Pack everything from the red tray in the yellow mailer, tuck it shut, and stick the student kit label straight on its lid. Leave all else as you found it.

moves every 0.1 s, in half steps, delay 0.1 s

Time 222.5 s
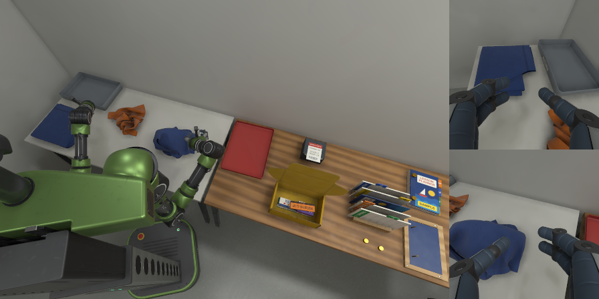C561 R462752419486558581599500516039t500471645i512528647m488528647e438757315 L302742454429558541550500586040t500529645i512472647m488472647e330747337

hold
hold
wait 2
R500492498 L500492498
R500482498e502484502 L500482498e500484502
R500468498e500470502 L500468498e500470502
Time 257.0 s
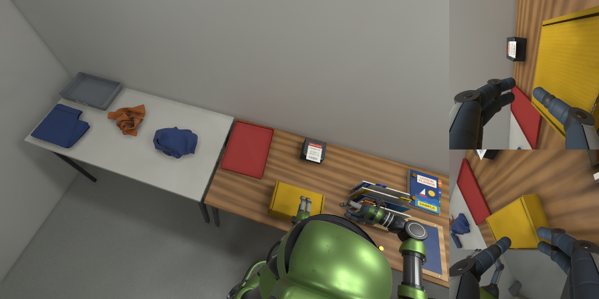C561 R634752317452579539561561450036t500473646i512526646m488526647e638705208 L588755325530547583484588455024t500521646i512480646m488480646e512699229

hold
hold
hold
L500498498
R500496498e500506498 L500496498e500506500
Re500516498 Le498516498
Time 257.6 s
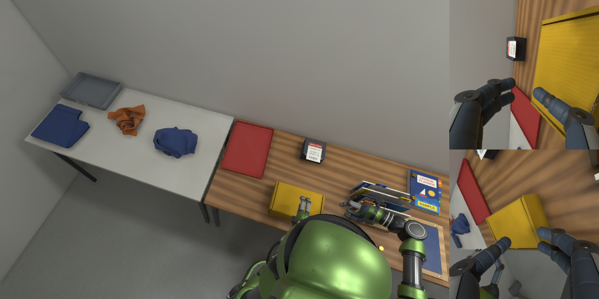C561 R634752317452579539561562450036t500473646i512526646m488526647e638705208 L588755325530547583484588455024t500521646i512480646m488480646e512699229

Re499528496 Le498526498
Re497538496 Le497536496
Re497542496 L500498498e495540497
R498498498e497542496 Le497540496
R497500496e499536496 Le498534498
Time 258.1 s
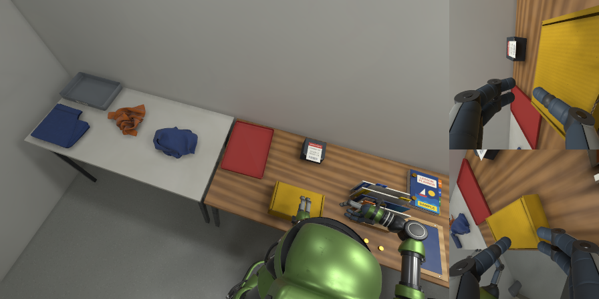C561 R634752318453579539561561450036t500473646i512526646m488526647e638712208 L588755325530547583484588455024t500521646i512480646m488480646e512705228

Re500524498 L498500498
L498500498
hold
hold
L508500513
L517502530
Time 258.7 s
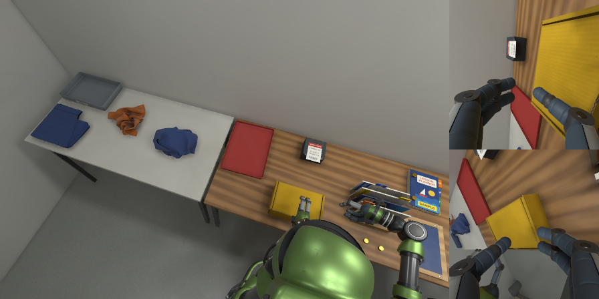C561 R634752317452579539561561450036t500473646i512526646m488526647e638715207 L588755325530547583484588455024t500521646i512480646m488480646e511708228

L532510558
L543516580
L553524601
L558528610
L561532616500498500500
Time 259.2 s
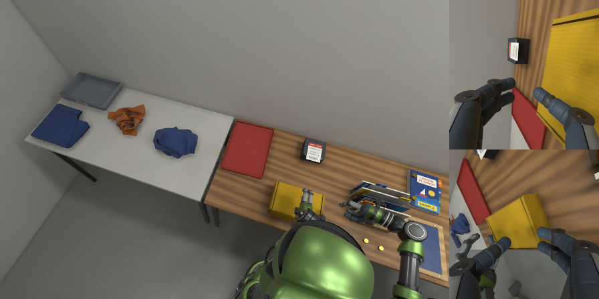C561 R634752317452579539561561450036t500473646i512526646m488526647e638715207 L594757337530547583484588456024t500521646i512480646m488480646e522713235

L561534616
L563536615
L561538616500498500500
L558548610
L555560604
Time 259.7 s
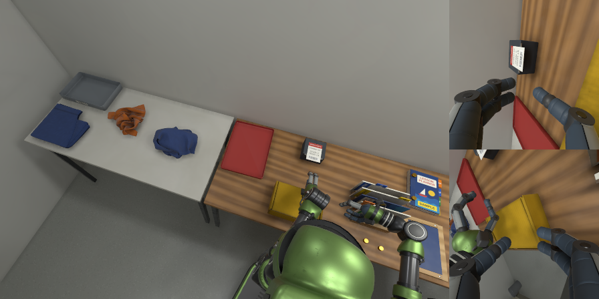C561 R634752317452579539561561450036t500473646i512526646m488526647e638715207 L608765363529547584485588456024t500521646i512480646m488480646e543716259

L550568597
L547570590
L536560575500500500500
L527546556
R500498498 L516526534
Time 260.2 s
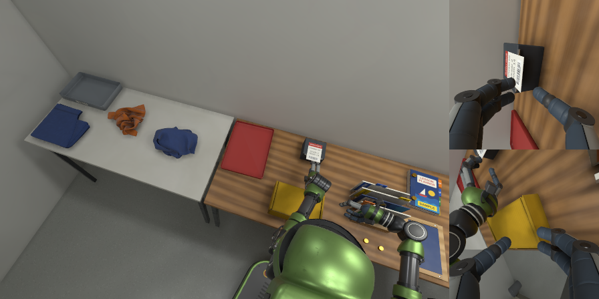C561 R634752317452579539561561450036t500473646i512526646m488526647e638715207 L618778381528547584485588456024t500521646i512480646m488480646e555713275

hold
hold
hold
hold
hold
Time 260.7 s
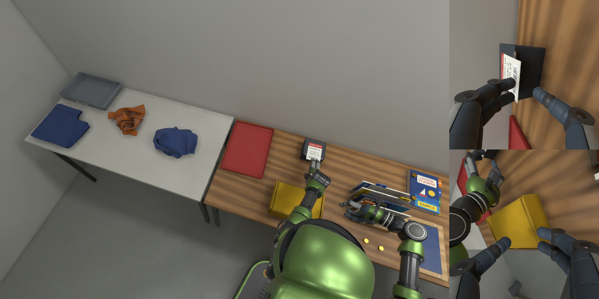C561 R634752317452579539561562450036t500473646i512526646m488526647e638715207 L619781386528547584485588456024t500521646i512480646m488480646e558711280

L502502512
L506504523t500499500
L509504533t500496499i500502500m500502500
L509504533t500499500i500501500m500501500
L509500531
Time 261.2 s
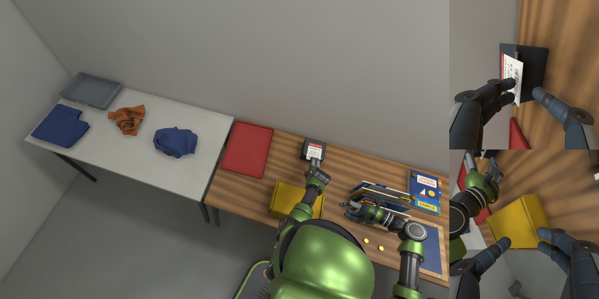C561 R634752317452579539561562450036t500473646i512526646m488526647e638715207 L621782390528547584485588456021t500519645i512481646m488481646e561709285

L508498527
L505498517
hold
hold
Lt500495500i500503500m500504500
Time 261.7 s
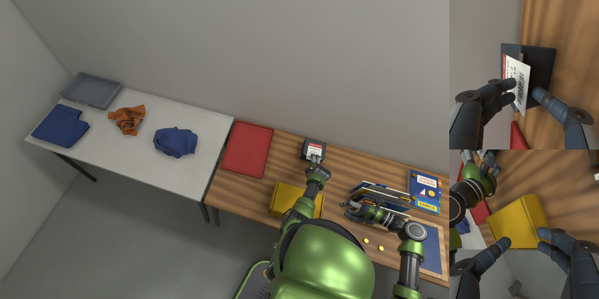C561 R634752317452579539561562450036t500473646i512526646m488526647e638715207 L622782394528547584485588455022t500520646i512481646m488481646e564707289

Li500504500
Lt500495500m500505500
Lt500495500i500504500m500505500
Lt500495500i500504500m500505500
Lt500495500i500504500m500505500
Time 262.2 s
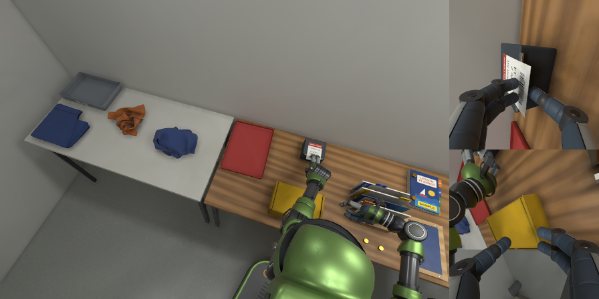C561 R634752317452579539561562450036t500473646i512526646m488526647e638715207 L622782394528547584485588455009t500513646i512486646m488487647e564707289

Lt500494500i500504500m500505500
L500498498t500495500i500504500m500505500
Lt500495500i500504500m500502500
Lt500499500i500504501m500500499
Lt500498499i500501500m500502499
Lt500495497i500502498m500505498
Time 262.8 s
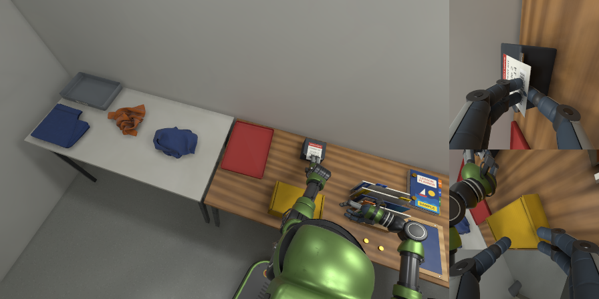C561 R634752317452579539561562450036t500473646i512526646m488526647e638715207 L622782394528547584485588456001t500508646i512490647m488490647e564707289

Lt500492496i500504497m500507498
hold
L500496498
L500488500
L500476502
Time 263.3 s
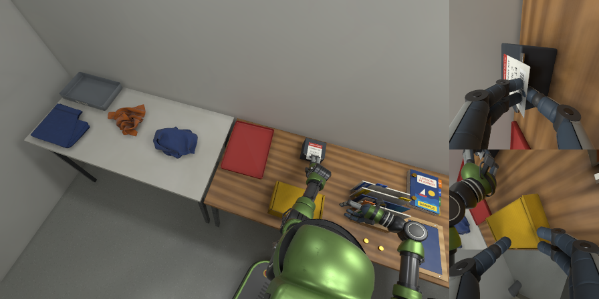C561 R634752317452579539561562450036t500473646i512526646m488526647e638715207 L622782394528547584485588456000t500506645i512490646m488491647e564707289

L503466506
L503460508t500495498i500504499
L504454510
L504450512
L504448514
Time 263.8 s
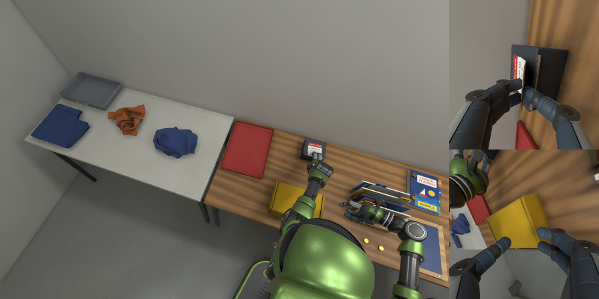C561 R634752317452579539561562450036t500473646i512526646m488526647e638715207 L623775396528547584485588455000t500505645i512491646m488492647e563707289

L505444517
L505436517
L504430512
L494432487
L479442461
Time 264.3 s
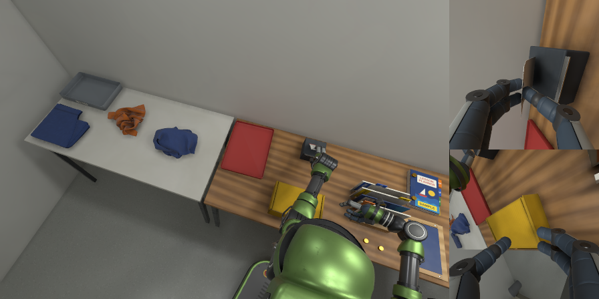C561 R634752317452579539561562450036t500473646i512526646m488526647e638715207 L624763399528547584485588455000t500505645i512491646m488492647e563707289

L464460429i500505498
L455476410
L449490397
L446496393
L446498391
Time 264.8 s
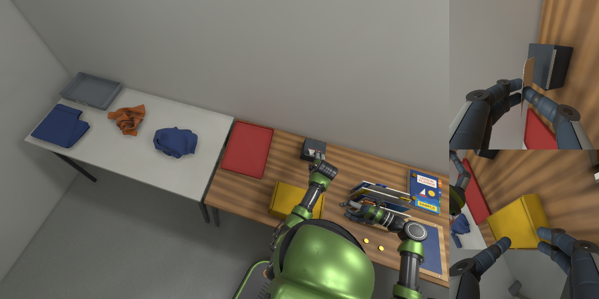C561 R634752317452579539561562450036t500473646i512526646m488526647e638715207 L616757384528547583485588455000t500505645i512491646m488492647e555713276

L448498391
L448498391
L446496391
L446496389
L446496389
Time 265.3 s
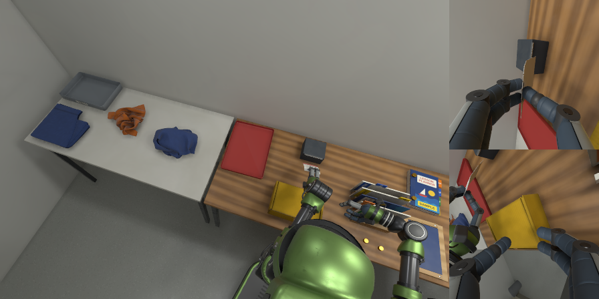C561 R634752317452579539561562450036t500473646i512526646m488526647e638715207 L605757360528547584485588455000t500505645i512491646m488492647e538716253

L446498391
L446498391
L446498393
L449498397t500496499
L457498412
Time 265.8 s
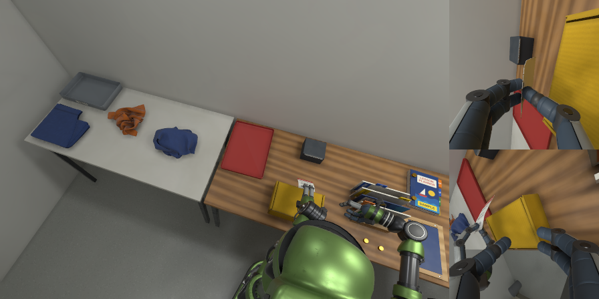C561 R634752317452579539561562450036t500473646i512526646m488526647e638715207 L595756340528547584485588455000t500505645i512491646m488492647e526714239

L467498432
L479498459
hold
hold
hold
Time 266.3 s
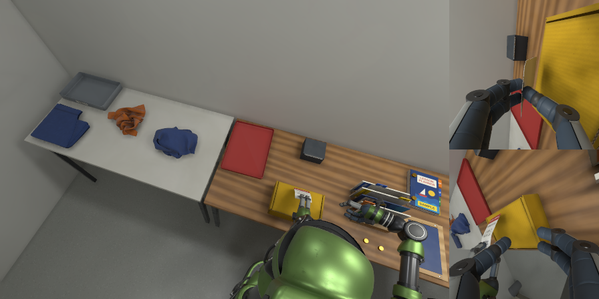C561 R634752317452579539561562450036t500473646i512526646m488526647e638715207 L590756330528547584485588455000t500505645i512491646m488492647e515710230

hold
hold
R485502510 L498510498502504500500
R470504527 L496524501502506502500
R446510553 L493536497
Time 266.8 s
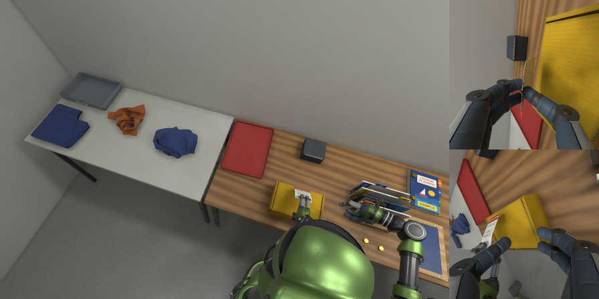C561 R633752318452579539561562450036t500473646i512526646m488526647e638715208 L590757330529547584485589456000t500505645i512491646m488492647e515710230

R425514575 L493542493501504504500
R410518583 L492544487
R402520581 L491544481
R399524565 L490544477
R399526551 L490542475
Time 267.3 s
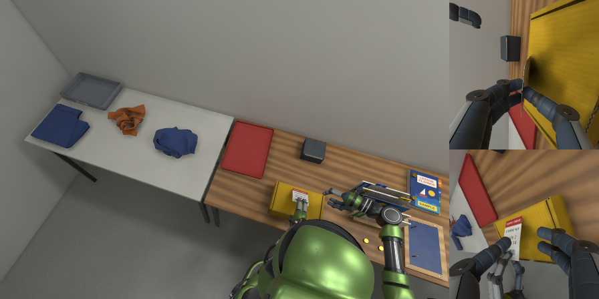C561 R616756334452579539561561450036t500473646i512526646m488526647e637712220 L588766328530547583482588457000t500505645i512491646m488492647e514709229

R399530539 L492540477
R402530530 L493534479
R410534523 L496522486
R422534517
R437538510
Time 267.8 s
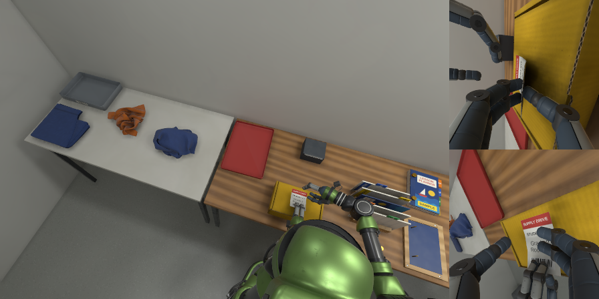C561 R597763341453579539561561450036t500473646i512526646m488526647e632710226 L587773324530547583482588457000t500505645i512491646m488492647e512708229

R450538504
R468536501
R481532497
R491528497
R497526496
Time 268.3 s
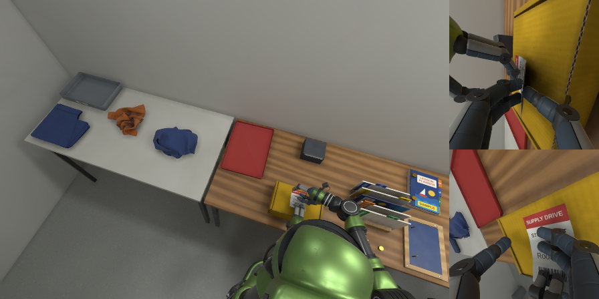C561 R590770342452579539561561450036t500473646i512526646m488526647e630709230 L587773324530547583482588457000t500505645i512491646m488492647e512708229

R500524498
R500524498
hold
Rm500504501
R499510496m500506502
